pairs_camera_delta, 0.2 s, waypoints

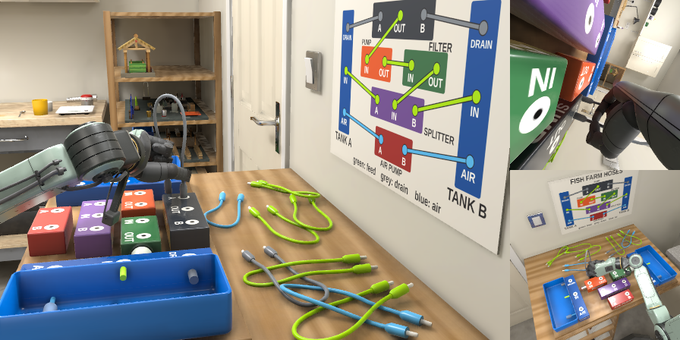R -131 4 1033, 77 18 62, -57 -24 78, 0, tips 23 46 129, 25 64 132, 8 54 76, -14 52 67. Base. Camera 371, 0 -97 -25

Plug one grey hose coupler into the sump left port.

position x=-1 y=+2 z=+0 thumb thumb_x=-1 thumb_y=-5 thumb_z=-1 index index_x=-1 index_y=+8 index_z=-2 middle middle_x=+0 middle_y=-1 middle_z=+8 ring ring_x=+0 ring_y=-3 ring_z=+9 | base forward=+0 left=+0 turn_left=-0.1
